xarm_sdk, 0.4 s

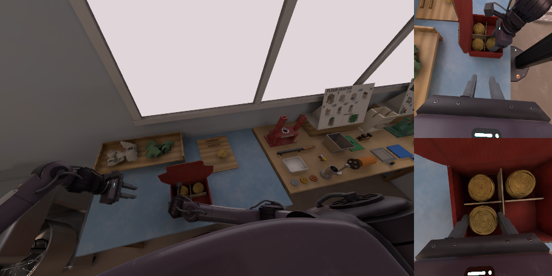R 365 49 50, 30 -3 -95, -8 -100 0, 66. L 422 242 224, -4 -50 -87, -100 9 0, 28. Base. Head -16 50. Camera 129 -19 862, 61 -18 -77, -27 -96 0
right.set_servo_cartesian([365.4, 49.3, 49.6, 179.8, -17.8, -4.4])
right.set_gripper_position(512)
left.set_servo_cartesian([422.1, 242.2, 224.4, -180.0, -29.9, -95.0])
left.set_gripper_position(218)
base.move(0.0, 0.0, 0.0)
head.move(-16.0, 50.1)

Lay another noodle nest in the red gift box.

right.set_servo_cartesian([366.0, 49.2, 30.2, 179.7, -18.2, -4.3])
right.set_gripper_position(628)
left.set_servo_cartesian([422.0, 242.2, 224.1, -180.0, -29.9, -95.0])
base.move(-0.1, 0.1, 0.0)
